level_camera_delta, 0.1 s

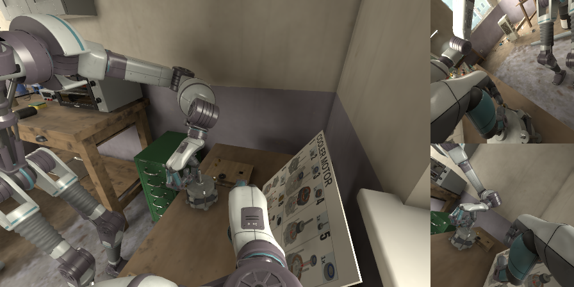R 46 366 295, 7 82 56, 10 -57 82, 19, tips 24 31 133, 25 86 135, 8 54 93. L -115 457 497, 13 99 -11, 68 0 73, 0, tips 24 -46 132, 27 -73 135, 9 -55 83. Base. Camera 535, -2 51 86, 100 4 0

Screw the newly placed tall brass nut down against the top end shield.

R500500500t500499500i500500500m500501500 L501501502500469500500t500503500i500499500m500500500 B500500500
